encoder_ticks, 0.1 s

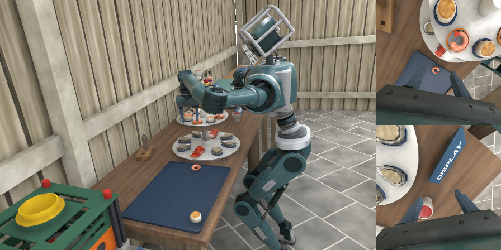R joints 83 99 -91 135 -95 82 -100, 276 -377 869, 1 2 -100, -70 -71 -2, 78. L joints 116 69 -100 121 -74 98 -16, 367 289 1004, 1 -1 -100, -93 -38 0, 60. Torso joints 336. Base. Camera -141 1450 1446, 39 -86 -35, -92 -37 -10
2992,3176,1008,3579,972,2986,914,78,3371,2835,914,3420,1202,3157,1864,60,336,0,0,2048

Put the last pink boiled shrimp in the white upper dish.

2992,3175,1008,3579,971,2986,915,78,3351,2942,891,3458,1148,3154,1816,60,336,0,0,2048
